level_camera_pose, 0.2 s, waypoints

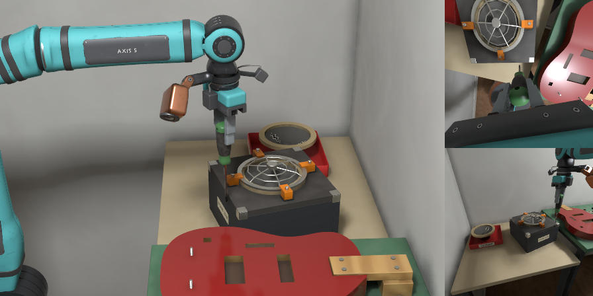R -7 745 1453, 0 100 0, 49 0 -87, 31. Base. Camera 1814, -1 47 88, 100 2 0
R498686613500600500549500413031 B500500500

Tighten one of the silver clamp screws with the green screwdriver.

R496683613500600500587500452022
